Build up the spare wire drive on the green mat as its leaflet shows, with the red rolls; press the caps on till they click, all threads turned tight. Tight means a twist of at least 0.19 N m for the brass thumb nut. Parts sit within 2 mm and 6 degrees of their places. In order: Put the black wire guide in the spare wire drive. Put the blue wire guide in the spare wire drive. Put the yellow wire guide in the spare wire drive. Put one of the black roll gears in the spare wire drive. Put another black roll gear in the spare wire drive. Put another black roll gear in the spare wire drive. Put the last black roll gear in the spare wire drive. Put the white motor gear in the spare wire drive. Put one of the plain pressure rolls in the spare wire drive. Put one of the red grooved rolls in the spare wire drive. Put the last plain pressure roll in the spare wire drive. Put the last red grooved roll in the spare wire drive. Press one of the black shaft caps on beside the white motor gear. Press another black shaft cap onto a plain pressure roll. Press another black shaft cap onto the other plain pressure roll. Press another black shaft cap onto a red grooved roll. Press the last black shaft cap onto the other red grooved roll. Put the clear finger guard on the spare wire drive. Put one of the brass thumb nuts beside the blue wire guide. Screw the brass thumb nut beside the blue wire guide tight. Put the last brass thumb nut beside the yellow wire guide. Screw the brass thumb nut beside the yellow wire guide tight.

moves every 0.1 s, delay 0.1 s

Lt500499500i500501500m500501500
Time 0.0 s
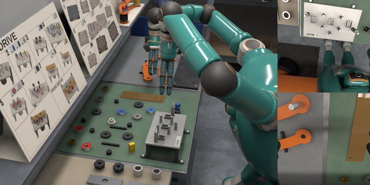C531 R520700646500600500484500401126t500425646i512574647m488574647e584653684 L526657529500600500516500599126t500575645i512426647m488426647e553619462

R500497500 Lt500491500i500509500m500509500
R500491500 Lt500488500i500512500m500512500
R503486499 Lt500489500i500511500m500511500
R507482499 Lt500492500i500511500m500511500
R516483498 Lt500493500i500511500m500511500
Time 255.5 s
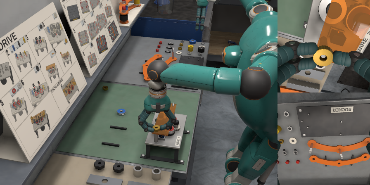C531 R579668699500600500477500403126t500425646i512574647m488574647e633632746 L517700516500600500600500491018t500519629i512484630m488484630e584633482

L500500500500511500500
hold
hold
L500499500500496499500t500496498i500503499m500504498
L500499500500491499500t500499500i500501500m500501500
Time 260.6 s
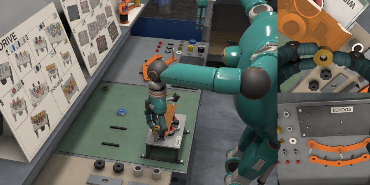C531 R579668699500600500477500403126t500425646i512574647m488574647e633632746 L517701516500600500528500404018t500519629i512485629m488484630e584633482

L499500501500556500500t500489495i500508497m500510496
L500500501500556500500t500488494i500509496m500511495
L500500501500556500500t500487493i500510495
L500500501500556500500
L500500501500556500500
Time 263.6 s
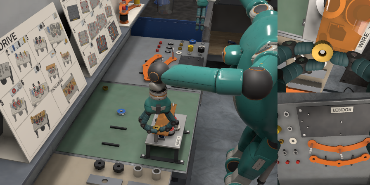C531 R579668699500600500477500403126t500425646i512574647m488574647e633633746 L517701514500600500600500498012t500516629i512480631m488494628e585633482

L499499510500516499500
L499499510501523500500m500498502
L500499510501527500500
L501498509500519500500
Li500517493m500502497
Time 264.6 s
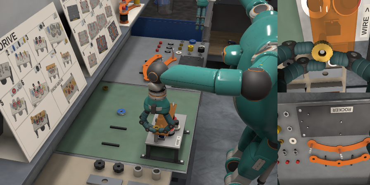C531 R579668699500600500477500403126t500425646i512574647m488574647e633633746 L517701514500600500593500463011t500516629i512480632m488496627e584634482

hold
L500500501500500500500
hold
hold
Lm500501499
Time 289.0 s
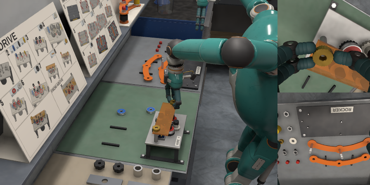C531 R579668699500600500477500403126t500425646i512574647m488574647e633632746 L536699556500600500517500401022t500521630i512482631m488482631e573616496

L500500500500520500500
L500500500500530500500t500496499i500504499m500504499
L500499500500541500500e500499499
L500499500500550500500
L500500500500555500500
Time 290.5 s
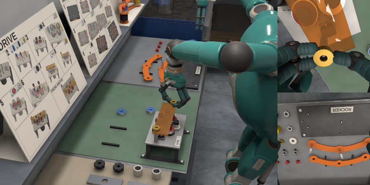C531 R579668699500600500477500403126t500425646i512574647m488574647e633633746 L535700556500600500433500574018t500520629i512485630m488484630e572618495

L501500499500556500500e500500499
L501500499500556500500
L501500499500555500500
L501500499500555500500
L501500499500555500500e501500498
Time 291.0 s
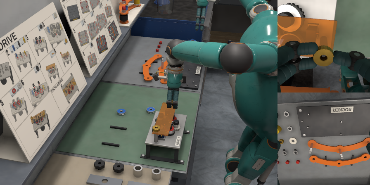C531 R579668699500600500477500403126t500425646i512574647m488574647e633633746 L536700556500600500531500595018t500520629i512485630m488484631e572620494

L501500499500555500500
L501500499500555500500
L501500499500556500500
L501500498500556500500e501500499
L500500498500555500500
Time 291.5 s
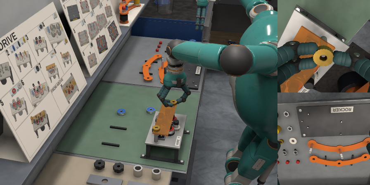C531 R579668699500600500477500403126t500425646i512574647m488574647e633633746 L536700556500600500598500520018t500519629i512484630m488484631e572621494

L500500499500555500500
L500500498500555500500
L500500498500552500500e501500499
L500500499500533500500
hold
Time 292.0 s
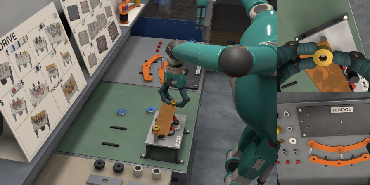C531 R579668699500600500477500403126t500425646i512574647m488574647e633633746 L536700556500600500568500426018t500519629i512484630m488484631e572621493

hold
hold
L500500499500496500500t500497499i500502500m500503499
L500500498500490500500t500499500i500501500m500501500
L500500498500481500500t500502500i500499500m500499500
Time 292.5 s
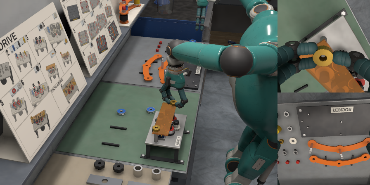C531 R579668699500600500477500403126t500425646i512574647m488574647e633633746 L536700556500600500562500421018t500519629i512484630m488484631e572621493

L500500499500470500500t500503500i500497500m500498500
L500500499500458500500t500504500i500496499m500496499
L500501499500448500500t500505499i500494499m500494499e500496501
L500500500500444500500t500503500i500494500
L500499501500444500500t500501500i500496500m500497500
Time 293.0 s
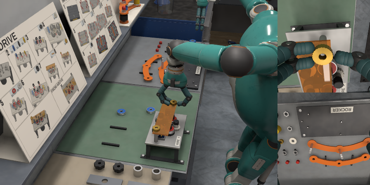C531 R579668699500600500477500403126t500425646i512574647m488574647e633633746 L536700556500600500597500474027t500524629i512479630m488479631e572621493

L499499501500444500500i500499500
L499500500500444500500e499497502
L500501500500445500500
L500500501500444501500
L500500500500444501500e500497501
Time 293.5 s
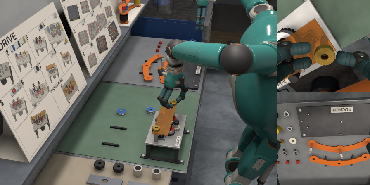C531 R579668699500600500477500403126t500425646i512574647m488574647e633633746 L536700556500600500570500572031t500525629i512476630m488476631e572620494

L500500500500444500500
L499500500500444500500
L499500500500444500500
L500500500500444500500e500496500
L500500500500444500500
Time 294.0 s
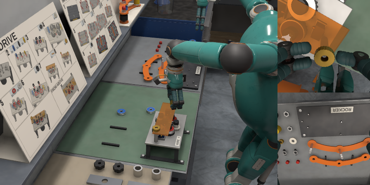C531 R579668699500600500477500403126t500425646i512574647m488574647e633633746 L535700556500600500471500596031t500525629i512476630m488476631e572619494

L500500500500444500500
L500500500500444500500e500497500
L500500500500444500500
L500500500500444500500
L500500500500444500500e500497500
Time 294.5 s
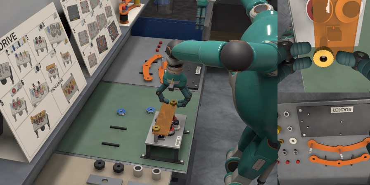C531 R579668699500600500477500403126t500425646i512574647m488574647e633632746 L535700556500600500402500521031t500525629i512476630m488476631e572618495

L500500500500444500500
L500500500500444500500
L501501499500444500500e499496502
L500500500500444500500
L500499501500444500500
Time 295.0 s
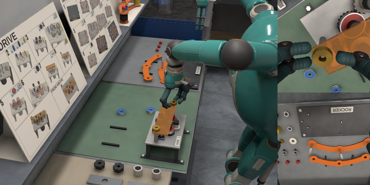C531 R579668699500600500477500403126t500425646i512574647m488574647e633632746 L535700556500600500435500424031t500525629i512476630m488476631e573617495

L501500500500444500500
L501500500500448500500e500497500
L500500500500467500500
L500500500500488500500
hold
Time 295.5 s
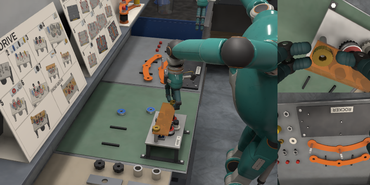C531 R579668699500600500477500403126t500425646i512574647m488574647e633632746 L536700556500600500520500402031t500525629i512476630m488476631e573615496

hold
L499499500t500496500i500504500m500504500
Lt500495500i500505500m500505500
L500500501500501500500m500505500
L500500501500502500500t500497500i500505500m500505500
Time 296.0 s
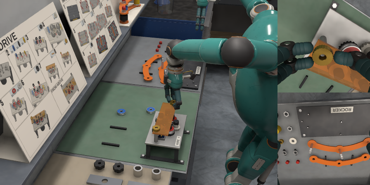C531 R579668699500600500477500403126t500425646i512574647m488574647e633632746 L535700556500600500521500402024t500521629i512480630m488480631e573615496

L500500500500503500500t500503500i500505500m500505500
L500500500500504500500t500501500i500501500m500501500
L500500500500506500500t500498499i500501499m500501499
L500500499500511500500t500495497i500503497m500503497
L500500499500520500500i500503498
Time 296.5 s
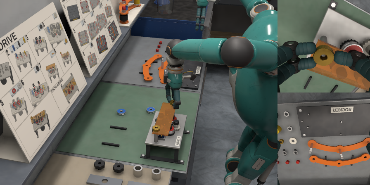C531 R579668699500600500477500403126t500425646i512574647m488574647e633632746 L535700556500600500512500401021t500521629i512482630m488483630e573616496

L500500500500530500500t500494498i500506498m500505498
L500500500500541500500e499500500
L500500500500550500500
L500500500500555500500m500505498
L500500500500556500500e499501499
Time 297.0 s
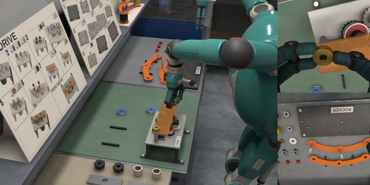C531 R579668699500600500477500403126t500425646i512574647m488574647e633632746 L535700556500600500443500418019t500519629i512483630m488484630e572616496

L500500500500555500500
L500500500500555500500
L500500500500556500500
L500500500500556500500e499500499
L500500499500555500500
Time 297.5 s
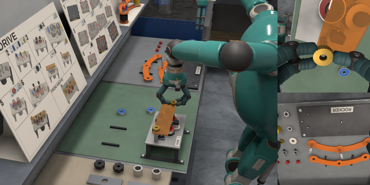C531 R579668699500600500477500403126t500425646i512574647m488574647e633632746 L535700556500600500400500510018t500519629i512484630m488484630e572618495

L500500499500555500500
L500500499500556500500e500501499
L500500499500556500500
L500500500500556500500
L500500499500555500500e500501499
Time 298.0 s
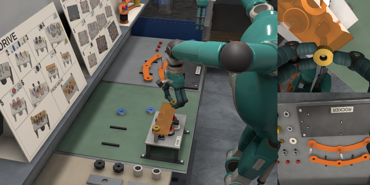C531 R579668699500600500477500403126t500425646i512574647m488574647e633632746 L536700556500600500459500591018t500519629i512484630m488484630e572619495

L500500499500555500500
L500500499500555500500
L500500499500555500500
L500500499500556500500e500500500
L500500499500556500500
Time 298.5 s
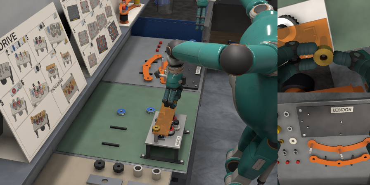C531 R579668699500600500477500403126t500425646i512574647m488574647e633633746 L536700556500600500559500581018t500520629i512484630m488484630e572620494

L500500499500556500500
L500500499500556500500
L500500499500556500500e500500500
L500500499500555500500
L500500499500555500500
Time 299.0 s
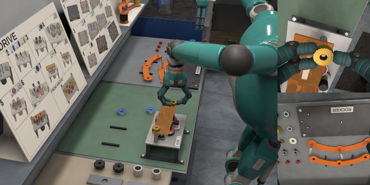C531 R579668699500600500477500403126t500425646i512574647m488574647e633633746 L536700556500600500599500488018t500520629i512484630m488484630e572621493

L500500499500556500500
L500500499500552500500e500500500
L500500499500532500500
hold
L500500499500502500500
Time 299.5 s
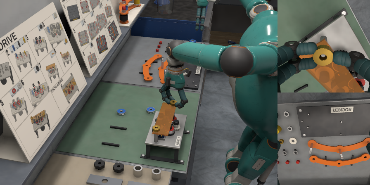C531 R579668699500600500477500403126t500425646i512574647m488574647e633633746 L536700556499600500560501420018t500519629i512484630m488484630e572621493

hold
hold
L500500500499495499500t500496498i500504498m500503499
L500500500499490499500t500499500i500501500m500501500
L500500499500481500500t500501500i500499500m500499500
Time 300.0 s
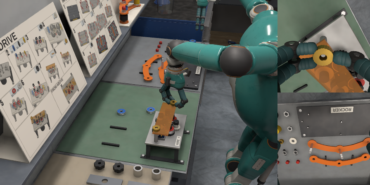C531 R579668699500600500477500403126t500425646i512574647m488574647e633633746 L536700556500600499563499422019t500519629i512484630m488484630e572621493

L500500499500470500500t500502500i500498500m500498500
L500501500500458500500t500503500i500497500m500497500
L500501500500449500500t500505501i500496500m500496500e500496501
L500500500500445500500t500504500i500495500m500495500
L500499501500444501500t500502500
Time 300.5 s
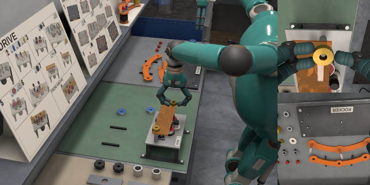C531 R579668699500600500477500403126t500425646i512574647m488574647e633633746 L536700556501600499599499484027t500524630i512479631m488480631e572621494

L500500501500444501500i500498500
L500500500500443500500e500495502
L500500500500443500500
L500499501500444501500
L500501500500444500500
